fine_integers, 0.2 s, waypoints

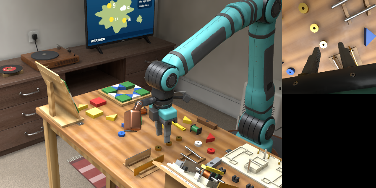R 695 86 71, -9 0 -100, 11 99 -1, 41. Base. Camera 1343 897 702, -51 -75 -42, -83 55 3
69459,8584,7066,-1624,-30448,63,4056,0,0,0

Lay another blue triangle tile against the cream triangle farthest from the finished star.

70927,16078,6602,-2198,-31014,30,4056,-3,-10,-1
